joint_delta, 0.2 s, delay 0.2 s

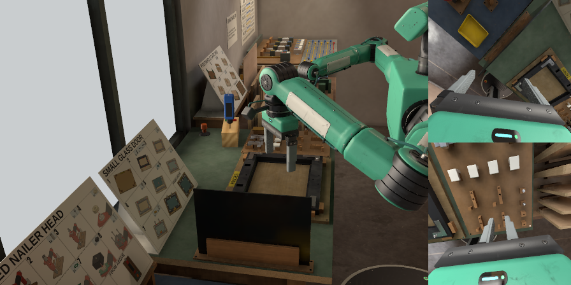R joints 112 79 -115 125 -89 84 44, 440 -395 105, 1 0 -100, 1 -100 0, 24. L joints 118 74 -91 111 -72 111 -106, 462 420 308, -1 0 -100, 56 -83 0, 110. Torso joints 571. Base. Camera 342 1461 821, 25 -88 -41, -97 -25 -6

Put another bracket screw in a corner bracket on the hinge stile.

R481563510438479512387500 L500500500500499500500500 B500500500
